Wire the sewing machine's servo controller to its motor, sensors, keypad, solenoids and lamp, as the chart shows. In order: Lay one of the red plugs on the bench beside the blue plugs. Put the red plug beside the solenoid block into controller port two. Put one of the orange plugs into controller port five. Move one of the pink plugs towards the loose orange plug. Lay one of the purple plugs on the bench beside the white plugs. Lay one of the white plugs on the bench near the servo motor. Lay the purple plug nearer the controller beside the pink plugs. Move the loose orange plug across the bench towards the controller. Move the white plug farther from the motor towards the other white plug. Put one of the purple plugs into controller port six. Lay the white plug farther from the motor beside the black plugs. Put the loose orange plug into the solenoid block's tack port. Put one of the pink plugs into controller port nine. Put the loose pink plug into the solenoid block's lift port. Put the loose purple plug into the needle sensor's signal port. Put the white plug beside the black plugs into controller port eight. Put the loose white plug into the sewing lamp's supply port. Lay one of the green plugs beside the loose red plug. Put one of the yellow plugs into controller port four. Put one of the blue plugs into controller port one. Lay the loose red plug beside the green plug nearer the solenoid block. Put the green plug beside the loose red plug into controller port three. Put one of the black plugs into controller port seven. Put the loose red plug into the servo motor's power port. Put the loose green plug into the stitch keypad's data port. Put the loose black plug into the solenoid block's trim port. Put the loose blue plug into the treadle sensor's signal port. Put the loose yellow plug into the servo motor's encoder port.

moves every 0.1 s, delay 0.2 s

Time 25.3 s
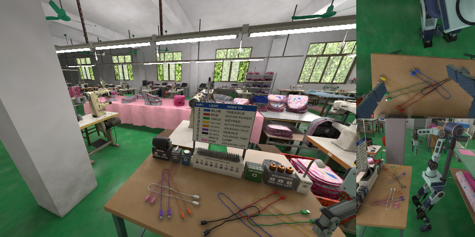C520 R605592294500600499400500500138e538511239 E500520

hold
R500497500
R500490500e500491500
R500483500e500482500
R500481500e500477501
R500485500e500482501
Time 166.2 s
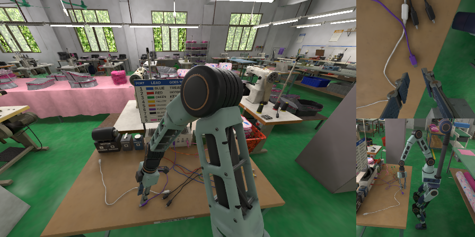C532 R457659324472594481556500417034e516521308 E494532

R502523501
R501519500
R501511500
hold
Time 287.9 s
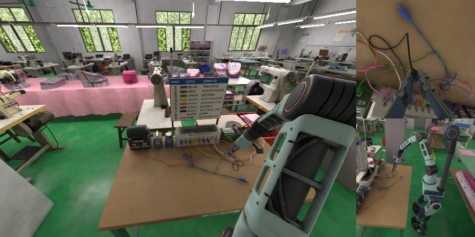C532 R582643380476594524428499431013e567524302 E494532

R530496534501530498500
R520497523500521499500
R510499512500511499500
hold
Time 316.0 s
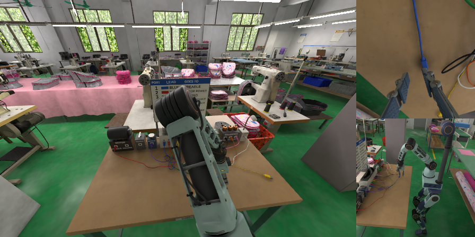C532 R569668352534594499504500600034e500535319 E494532

hold
R500500500
hold
R500500500
R500498502
R500496504
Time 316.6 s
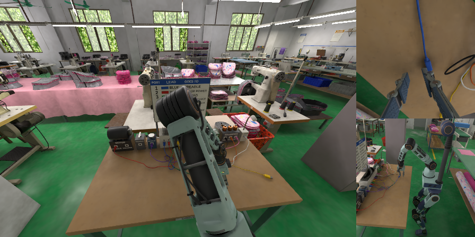C532 R569670351534594499504500600034e501536319 E494532

R500499504
R500503503
hold
hold
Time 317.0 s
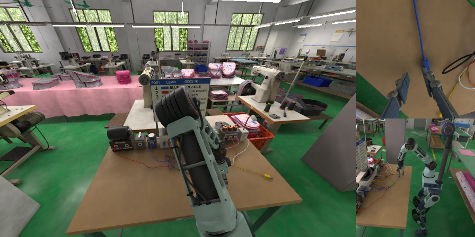C532 R569669352534594499504500600034e500536319 E494532

hold
R500501497
R500501495
R500501493
R500501493
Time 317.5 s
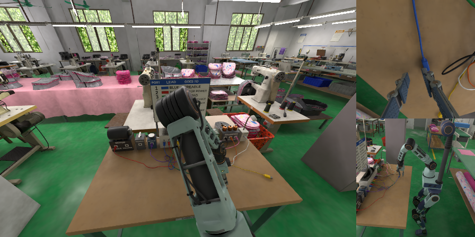C532 R569669352534594499504500600034e501536320 E494532

R500501493
R500501493
R499500492
R499497494
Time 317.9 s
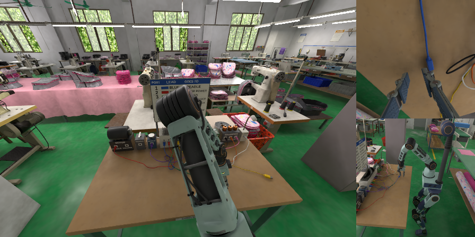C532 R569670349534594499504500600034e501535319 E494532

R498490505
R496484517
R495482521
R497484519
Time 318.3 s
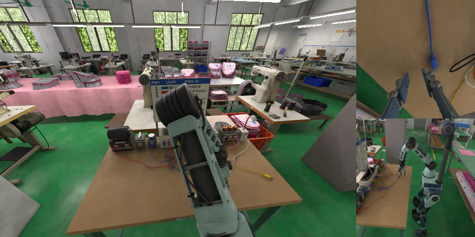C532 R568667349534594499504500600034e499533316 E494532

R499491511
hold
hold
hold
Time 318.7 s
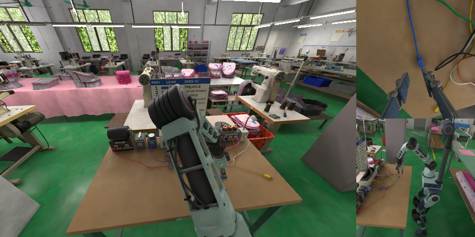C532 R567661355534594498504500600034e497533315 E494532

hold
R503508509500498500500
R507515517500497500500
R506518514500498500500
R502517507
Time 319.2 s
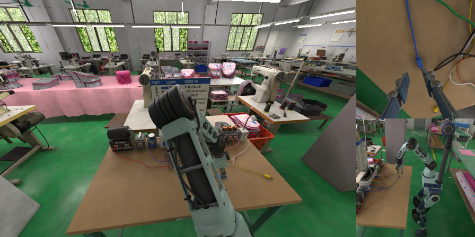C532 R568663357534594499503500600034e498534317 E494532

R500513504
R500508505
R500502506
R500498506
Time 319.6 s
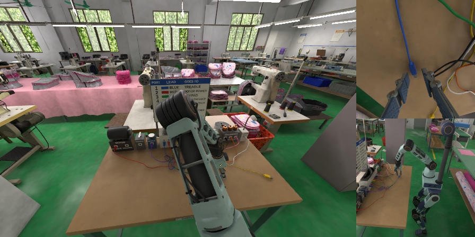C532 R569670361534594499501500600034e500540323 E494532

R500497506
R500497506
R500498507
R500499507
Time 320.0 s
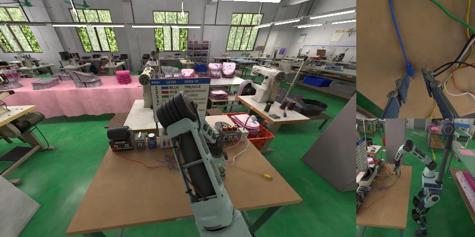C532 R569670364534594499501500600034e500541324 E494532

R500500507
R500500506
R500500504
hold
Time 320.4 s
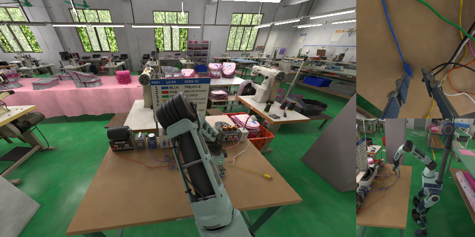C532 R569669367534594499501500600034e500542324 E494532

hold
hold
R500499497
R500499494
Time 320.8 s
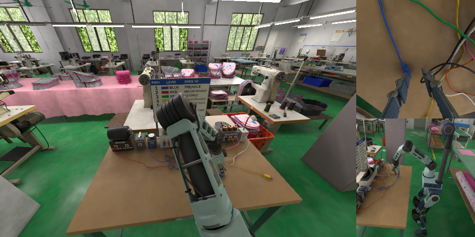C532 R569669368534594500501500600034e500542325 E494532

R500501494
R500503496
R500502496
R500501495
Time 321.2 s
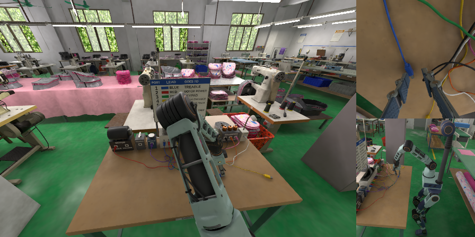C532 R569669366534594500501500600034e500541324 E494532

R500501494
R500501494
R500501494
R500501495
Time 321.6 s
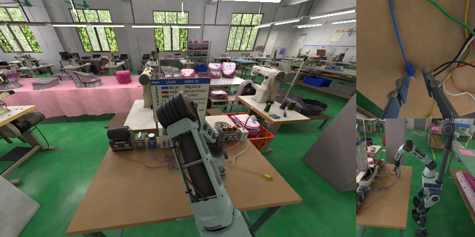C532 R569669363534594499501500600034e500540324 E494532

R500501497
hold
hold
R501501499500500507492
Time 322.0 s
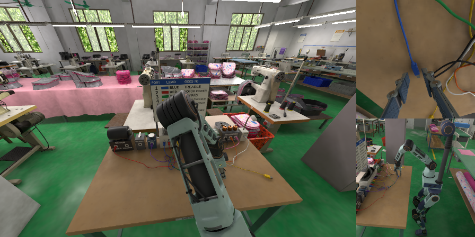C532 R569670362534594500501500600034e500540323 E494532

R501502499500500515500
R503502500500500520500e558483503
R502501501500500523500
R501501502500500525500
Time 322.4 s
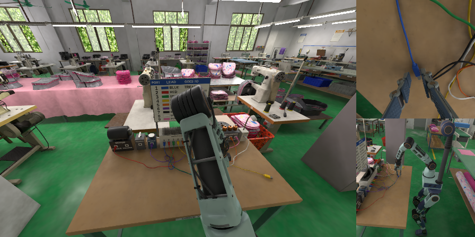C532 R569671361517599499501501600026e516535324 E494532

R501501501501500524500
R501501501501500521500
R501500501501500516483
R501500500501500509500
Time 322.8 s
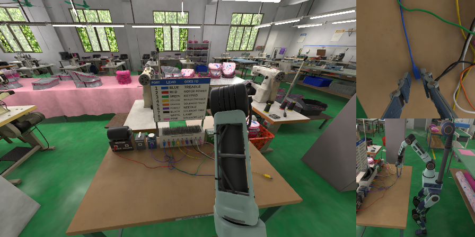C532 R570671362487599499500501600026e535534325 E494532

R500500500
hold
hold
hold
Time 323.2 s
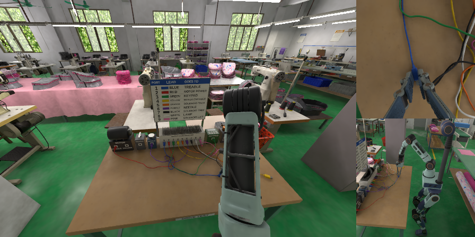C532 R570671362476597500500500600013e545536326 E494532

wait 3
R501501499
hold
hold
R500500498504500500500
R500499497509500500500
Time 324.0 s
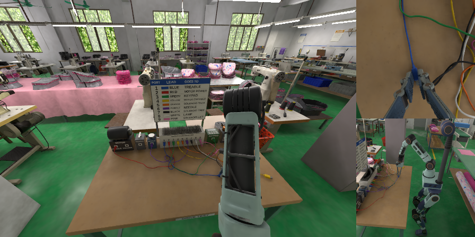C532 R570671362476597500500500600013e545536326 E494532

R500499495514500500500
R500499494517500500500
R501499493518500500500
R501500493517500501500
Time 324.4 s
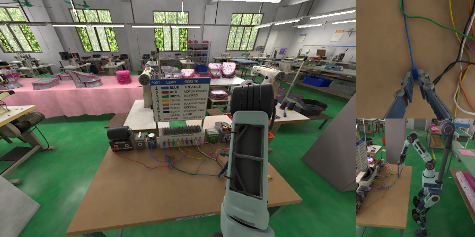C532 R570671361476596516500484599013e552529317 E494532

R500500493518500501500e535497476
R499500493518500500500e533501480
R499501493518499500500e531507486
R501502494518499500500e528513494
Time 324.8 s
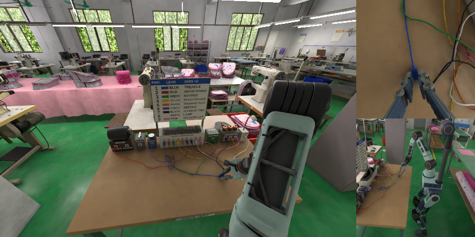C532 R570671358475589538501461592013e564527309 E494532

R501503495518500500500e527517499
R501502496517500499500
R501502497514500499500
R501502497511500499500
